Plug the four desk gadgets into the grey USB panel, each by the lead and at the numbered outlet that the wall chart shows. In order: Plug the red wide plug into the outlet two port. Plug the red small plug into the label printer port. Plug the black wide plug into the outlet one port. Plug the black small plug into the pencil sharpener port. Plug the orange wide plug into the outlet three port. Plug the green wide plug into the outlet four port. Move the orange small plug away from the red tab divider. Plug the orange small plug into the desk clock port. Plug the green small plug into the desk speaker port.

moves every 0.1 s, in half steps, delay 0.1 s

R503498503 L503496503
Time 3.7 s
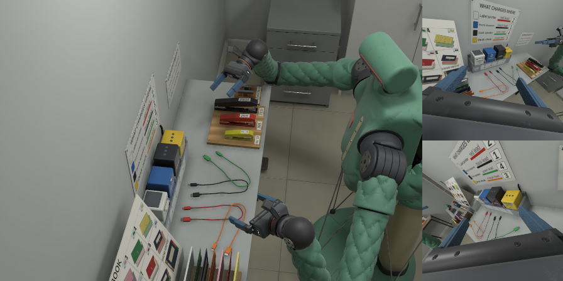C547 R499858650434538435448539576110e565930764 L517844505437537568573499568110e595940457

hold
B498502500
B495504500
B493505500
B493505500
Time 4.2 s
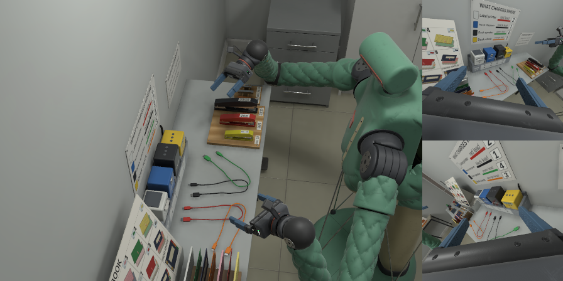C547 R500858650434538435448539576110e566930763 L517844504437537568573499568110e596940456

B494505500
B495504500
hold
hold
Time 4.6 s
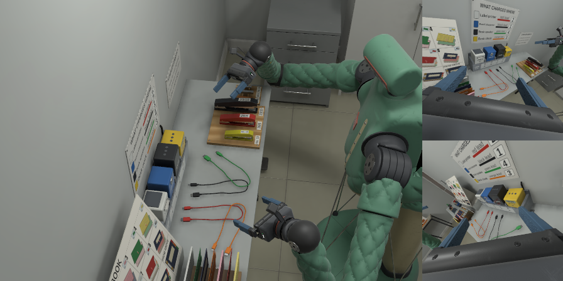C547 R502858647434538435448539576110e568930761 L520844502437537568573499568110e598940454

hold
hold
R503496500
hold
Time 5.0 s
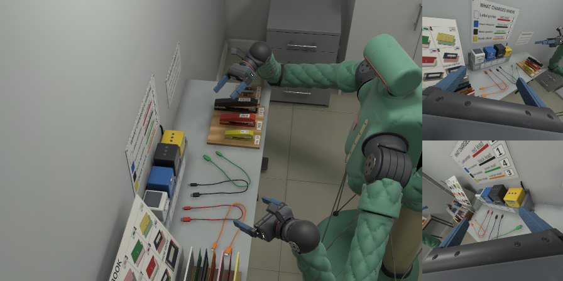C547 R502858648434538435448539576110e568930761 L520844502437537568573499568110e598940453

hold
hold
hold
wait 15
R503490503e500496497 L503490503e500494500
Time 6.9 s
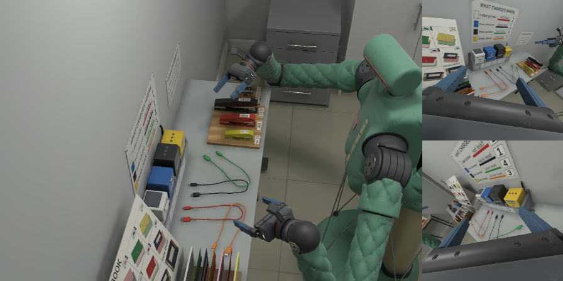C547 R502858647434538435448539576110e568930761 L520844502437537568573499568110e598940453

R503480503e500486497 L503480503e500484500
R503468503e500474497 L503468503e499472502
R503460503e500466497 L504458501e499464502
R502450501e495458496 L504450501e498454499
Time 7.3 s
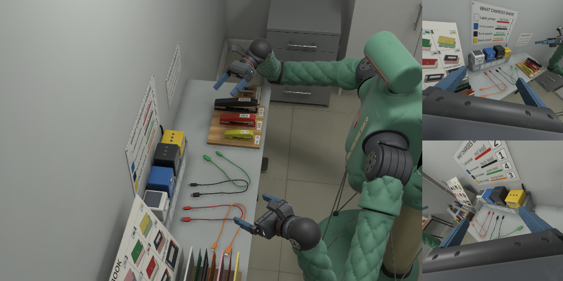C547 R502853647434538435448539576110e568927761 L520840502437537568573499568110e598937453

R502446501e494454495 L502444501e498448496
R503448500e495454496 L502446501e497450497
R503450503e497456497 L503448503e498452499
R503454503e500460497 L503454503e499458502
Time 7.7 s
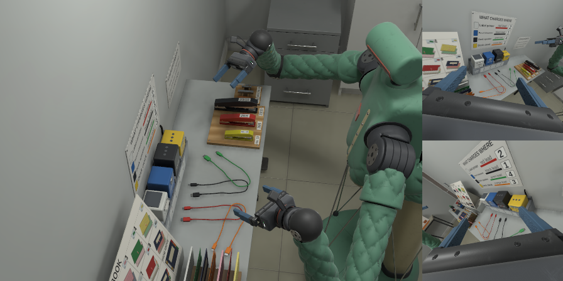C547 R502843647434538435448539576110e567917761 L520829502437537568573499568110e598926452

R503454503e500462497 L503454503e499458502
R503454503e498460496 L503452503e499458502
R503456503e498462496 L503454503e500458500
R503458503e500464497 L503456503e500462503
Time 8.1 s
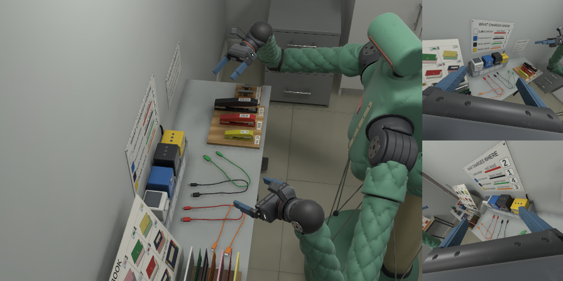C547 R502834647434538435448539576110e567908761 L520820502437537568573499568110e598917452

R503456500e498460496 L503454503e499460502
R503456503e500462497 L504456501e500460503
R503454503e498460496 L504454501e502458501
R503454503e500460497 L503454503e500458500
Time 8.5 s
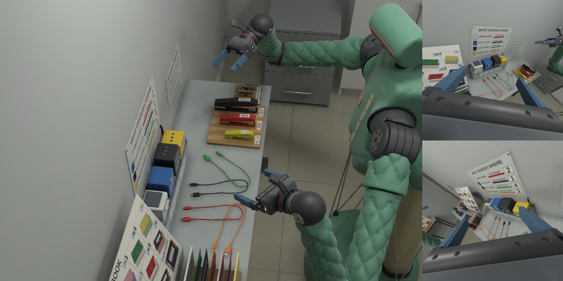C547 R502825647434538435448539576110e567899761 L520811502437537568573499568110e598908452

R504456501e498460496 L503454503e499458502
R503456503e498462496 L502454501e499458502
R503454503e498462496 L502454501e499458502
R502454501e498460496 L503456503e499460502
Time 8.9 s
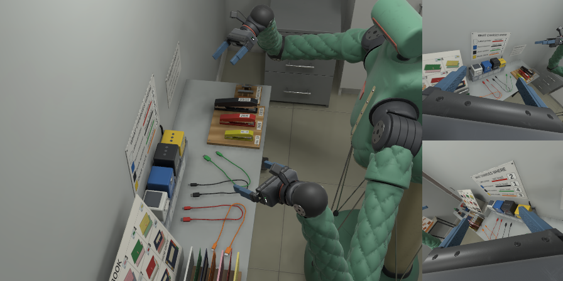C547 R502816647434538435448539576110e567890761 L520802502437537568573499568110e598899452

R502456501e500460497 L503456503e500460503
R503456503e500460497 L503454503e502458501
R503456503e503462497 L504454501e500458503
R503466503e507470498 L506466502e503470508
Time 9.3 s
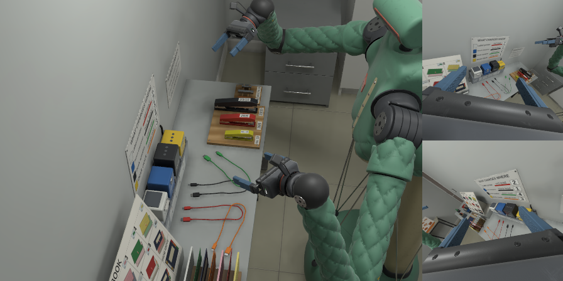C547 R502807647434538435448539576110e567881761 L520793502437537568573499568110e598891453

R503476503e505480497 L503476503e502480507
hold
hold
hold
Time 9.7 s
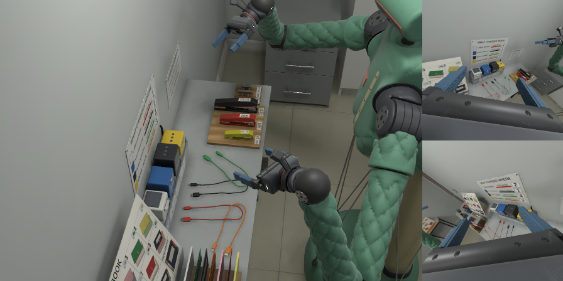C547 R502804647434538435448539576110e569876761 L520790502437537568573499568110e598886454

hold
hold
hold
B495503500
B487510500
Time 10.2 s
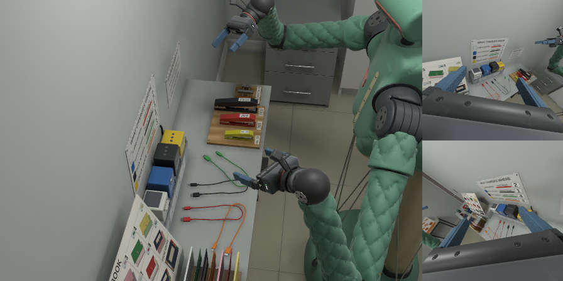C547 R502804647434538435448539576110e568876761 L520790502437537568573499568110e598886454

B477518500
B467525500
B459531500
B452536500
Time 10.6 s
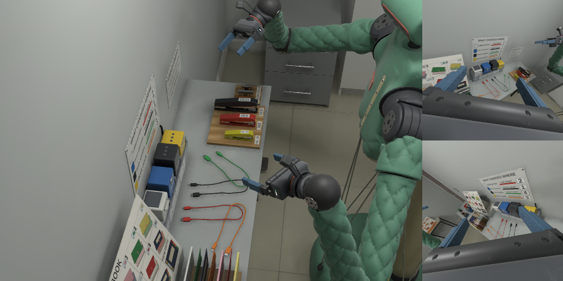C547 R510804640434538435448539576110e576876753 L528790495437538568573499568110e606886446

B449539499
L499496504 B447541500
B448539500
B451536500
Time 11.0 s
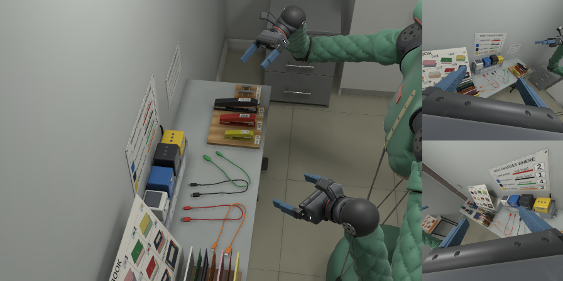C547 R529804621434538435448539576110e595876735 L547790476437537568573499568110e625886428

B456534500
B464528500
B473520500
B483513500
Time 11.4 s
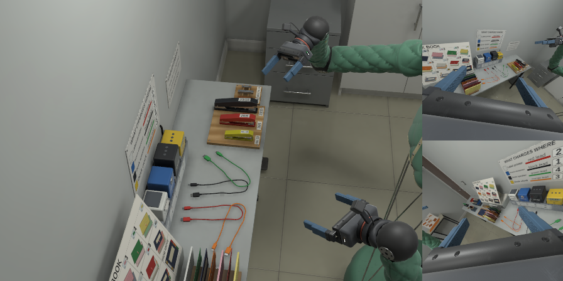C547 R546804606434538436448539576110e612877720 L563790460437537568573499568110e641886412

hold
hold
hold
hold
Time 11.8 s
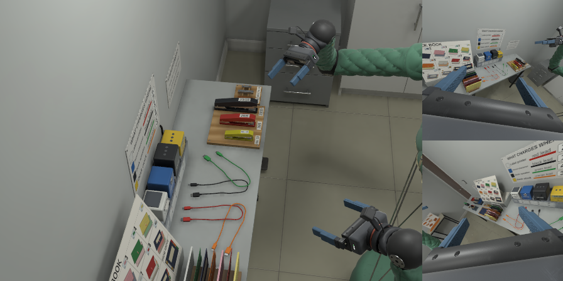C547 R549804603434538435448539576110e616877716 L566790457437538568573499568110e645885408

hold
hold
hold
hold
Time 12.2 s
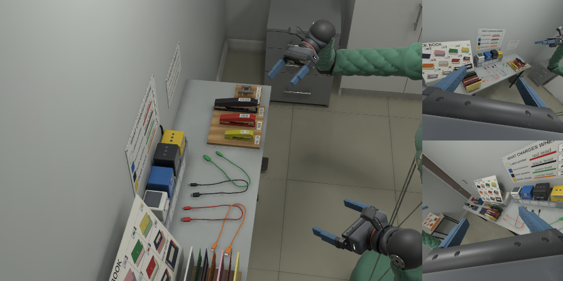C547 R549804602434538435448539576110e615876716 L567790456437537568573499568110e645886408

hold
hold
R505512515504500501460 L491504513498500499460
R508530531507500501460 L479514524497500497460
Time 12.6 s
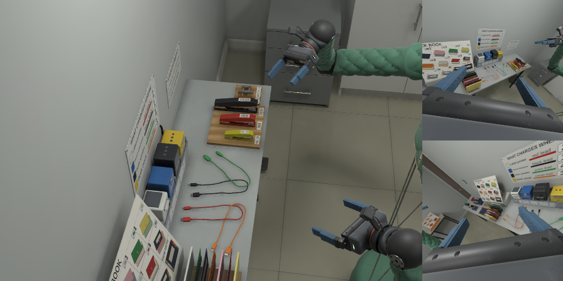C547 R549804602434538435448539576110e615876716 L566790457437537568573499568110e645886408

R509550553513500501460 L464524541495500496460
R510566570518500500460 L451532553495500496500
R513584586521500500460 L438548562494500495500
R513594594523500501466 L432562566492500493500
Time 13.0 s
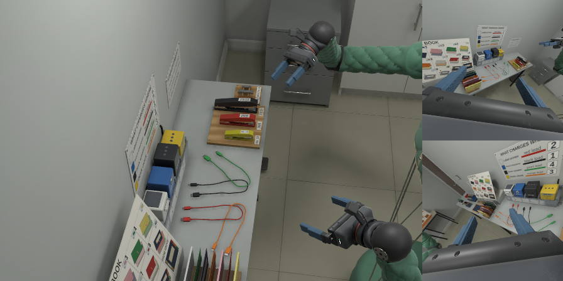C547 R550814612434544439448532579070e627878725 L559795464439541568574498568110e644885408

R512598598526500501500 L432574566491500492460e485508511
R512596596526500501500 L438580562491500492460
R512598596526500501500 L443590559492500493477
R512592593524502500500 L451594556492500493500
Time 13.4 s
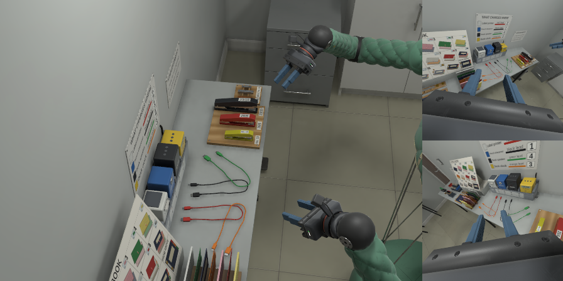C547 R552834631433553447448517584036e652878741 L544810477441548565574498568039e642886410

R513582583521502500500 L458600554492502493500
R510566567517500502500 L465602549490502494500e500530524
R508548549513500501500 L473606546490502494500
R505532534510500501500 L480604541491502495500
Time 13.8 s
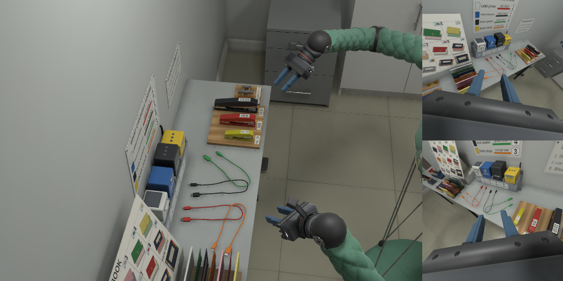C547 R554852648433560456448504585036e673873751 L535831488445555563574499567036e643892413

R504514517 L486592531493500496500
L492578525493500496500e511526518
L497552516e502518515
L498534511497502497500e499512510
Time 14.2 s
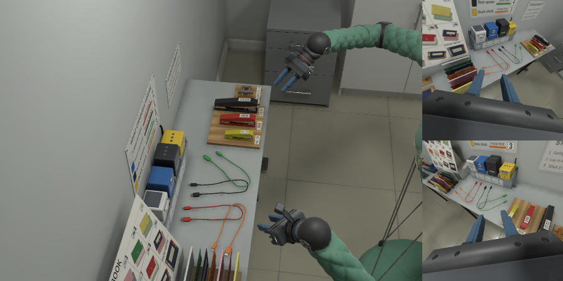C547 R555856653433561459448500585036e678871753 L531851496447560560575500566036e646898417

L500514506
L502502501
hold
hold
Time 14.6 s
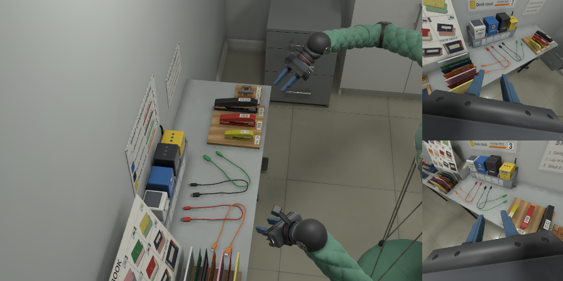C547 R555856653433561459448500585036e678871753 L531856497448562559576500566036e647899418

hold
hold
R503496500 L504494498
hold
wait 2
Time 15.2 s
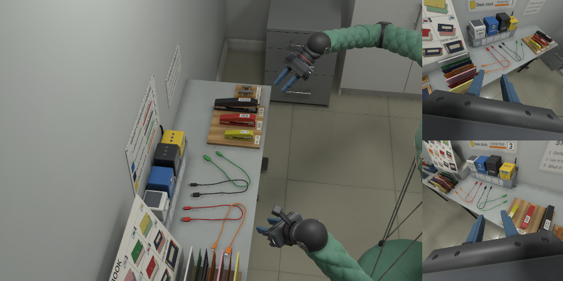C547 R555856653433561459448500585036e678871753 L531856497448562559576500566036e647899418

R492506488500502500497
R480516472501504498497
R461528453501506498500 L503498500
R448534441500510500500
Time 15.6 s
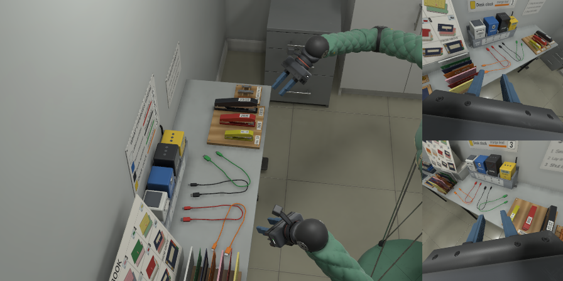C547 R552859649432562460449500586033e674875751 L531856497448562559575500566036e647899418

R437544426498512499500
R431550418500512497500
R426552411501512498500
R425554413501512498500
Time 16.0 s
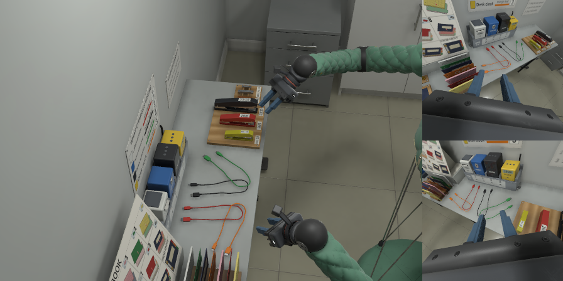C547 R537869633430563466456501590033e656889735 L531856497449562559575500566036e647899418

R425554413501514498500
R428552416501514498500
R426554414500514500500
R426554417500512500500
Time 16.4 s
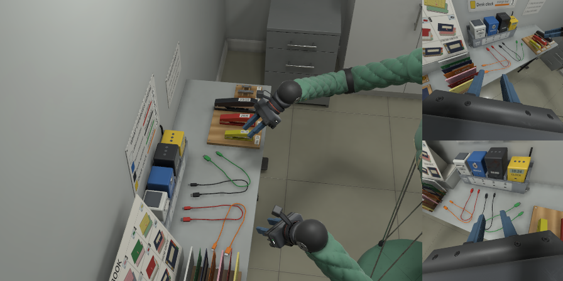C547 R521880615428564473465501594033e639901714 L531856497448562559575500566036e647899418

R425554416501512498500
R425554416501514498500
R425556416501514498500
R428552418500512500500e444508403
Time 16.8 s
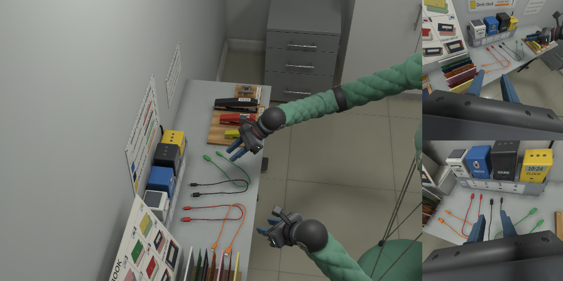C547 R505892597427565480474500596033e626907693 L531856497448562559575500566036e647899418

R426552417500512500500e425468437
R426554417500512500500e403426468
R424554420498514499500e393404470
R425554419500514497500e397410450
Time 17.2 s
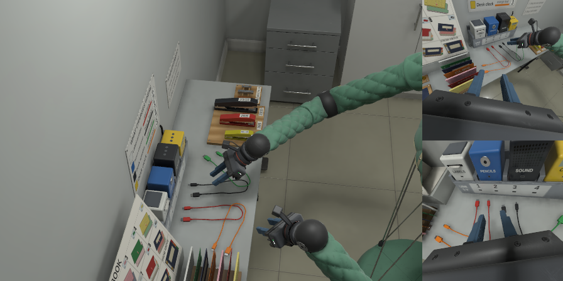C547 R489904578426566486482500598033e612902680 L531856497448562559575500566036e647899418

R425552419500512497500e407422427
R430552423500512497500e423436412
R441548440498510499500e443452416
R456546459500508500500e460466428
